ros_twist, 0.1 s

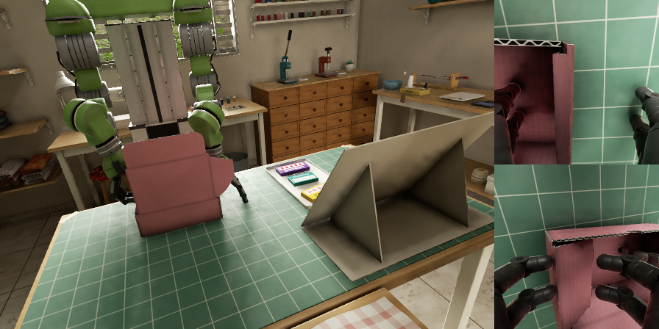R 459 -48 75, 0 34 -94, -3 94 34, 42, tips 19 -31 131, 18 28 131, -18 28 130, -18 -30 131. L 486 151 15, 1 0 -100, -2 100 0, 126, tips 19 74 146, 18 -72 147, -18 -72 147, -18 74 146. Base. Camera 1206 88 453, -89 19 -41, 25 96 -9

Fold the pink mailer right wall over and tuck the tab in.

right_twist: {linear: {x: -0.002, y: -0.034, z: 0.012}, angular: {x: -0.07, y: 0.02, z: -0.01}}
right_gripper: {position: 0.024}
right_thumb: {thumb_x: 0.000, thumb_y: 0.000, thumb_z: 0.000}
right_index: {index_x: 0.000, index_y: 0.000, index_z: 0.000}
right_middle: {middle_x: 0.000, middle_y: 0.000, middle_z: 0.000}
right_ring: {ring_x: 0.000, ring_y: 0.000, ring_z: 0.000}
left_twist: {linear: {x: 0.000, y: 0.000, z: 0.000}, angular: {x: 0.00, y: 0.00, z: 0.00}}
left_gripper: {position: 0.116}
left_thumb: {thumb_x: 0.000, thumb_y: 0.000, thumb_z: 0.000}
left_index: {index_x: 0.000, index_y: -0.011, index_z: -0.002}
left_middle: {middle_x: 0.000, middle_y: -0.012, middle_z: -0.001}
left_ring: {ring_x: 0.000, ring_y: 0.000, ring_z: 0.000}
cmd_vel: {linear: {x: 0.000, y: 0.001}, angular: {z: 0.01}}
